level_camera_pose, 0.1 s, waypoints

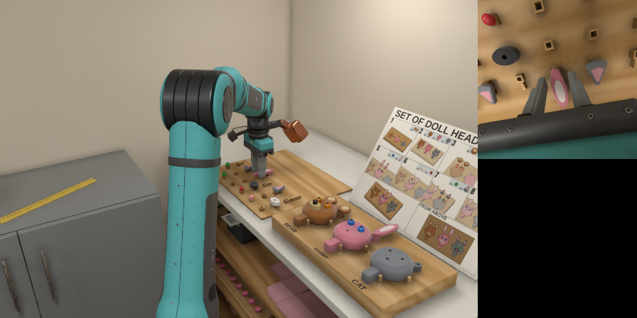R 43 633 1294, 0 100 0, -48 0 88, 34. Base. Camera 666, -1 41 91, 100 3 0
R511658573500600500452500588034 B500500500

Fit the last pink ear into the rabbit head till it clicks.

R511658574500600500452500588027
